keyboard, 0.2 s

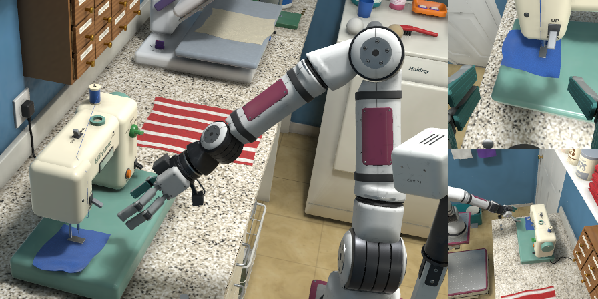R -122 912 1146, -73 68 -7, 4 15 99, 103. Camera 2011, 5 55 84, 100 -8 0

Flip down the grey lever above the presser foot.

> d30 r2 s8 z16
